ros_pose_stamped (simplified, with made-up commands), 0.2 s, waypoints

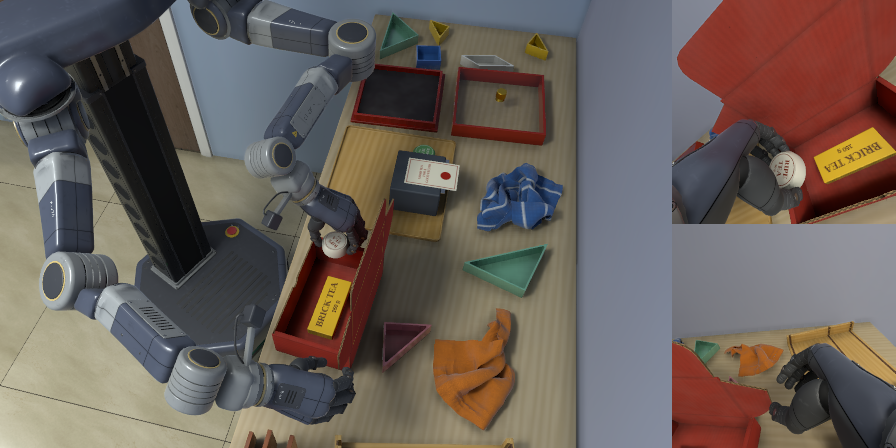R 709 -216 989, -9 67 -74, 99 13 0, 26, tips 15 26 124, 21 67 125, 4 67 126, -12 68 122, -28 70 109. L 536 9 921, -1 0 -100, -90 -43 1, 47, tips 15 -15 125, 21 -76 125, 4 -77 125, -13 -71 122, -28 -73 109. Base. Camera 954 -479 1863, -38 45 -81, 78 62 -3
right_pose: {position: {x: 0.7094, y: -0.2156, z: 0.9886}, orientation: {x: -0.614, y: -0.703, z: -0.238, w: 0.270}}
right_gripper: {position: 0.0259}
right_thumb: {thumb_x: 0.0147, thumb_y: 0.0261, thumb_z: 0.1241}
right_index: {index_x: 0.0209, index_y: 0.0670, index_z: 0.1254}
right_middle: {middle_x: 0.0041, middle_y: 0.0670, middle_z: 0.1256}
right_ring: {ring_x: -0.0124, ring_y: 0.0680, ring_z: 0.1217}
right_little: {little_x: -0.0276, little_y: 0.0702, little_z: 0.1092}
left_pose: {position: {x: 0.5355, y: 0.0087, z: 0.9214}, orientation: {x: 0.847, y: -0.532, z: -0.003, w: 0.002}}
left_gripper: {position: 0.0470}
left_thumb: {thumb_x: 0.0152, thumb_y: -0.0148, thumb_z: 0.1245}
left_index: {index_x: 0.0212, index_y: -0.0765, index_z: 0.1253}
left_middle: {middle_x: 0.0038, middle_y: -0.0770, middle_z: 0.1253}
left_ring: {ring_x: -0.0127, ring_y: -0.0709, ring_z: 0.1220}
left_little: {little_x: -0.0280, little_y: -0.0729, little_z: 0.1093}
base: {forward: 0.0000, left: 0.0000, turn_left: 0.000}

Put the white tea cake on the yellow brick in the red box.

right_pose: {position: {x: 0.7097, y: -0.2160, z: 0.9901}, orientation: {x: -0.610, y: -0.708, z: -0.233, w: 0.268}}
right_gripper: {position: 0.0258}
right_thumb: {thumb_x: 0.0146, thumb_y: 0.0264, thumb_z: 0.1249}
right_index: {index_x: 0.0209, index_y: 0.0672, index_z: 0.1255}
right_middle: {middle_x: 0.0041, middle_y: 0.0665, middle_z: 0.1248}
right_ring: {ring_x: -0.0124, ring_y: 0.0681, ring_z: 0.1217}
right_little: {little_x: -0.0275, little_y: 0.0707, little_z: 0.1093}
left_pose: {position: {x: 0.5624, y: -0.0669, z: 0.9217}, orientation: {x: 0.820, y: -0.572, z: 0.002, w: -0.001}}
left_gripper: {position: 0.0320}
left_thumb: {thumb_x: 0.0156, thumb_y: -0.0287, thumb_z: 0.1229}
left_index: {index_x: 0.0208, index_y: -0.0681, index_z: 0.1241}
left_middle: {middle_x: 0.0040, middle_y: -0.0714, middle_z: 0.1242}
left_ring: {ring_x: -0.0127, ring_y: -0.0709, ring_z: 0.1221}
left_little: {little_x: -0.0280, little_y: -0.0727, little_z: 0.1093}
base: {forward: 0.0000, left: 0.0003, turn_left: 0.000}
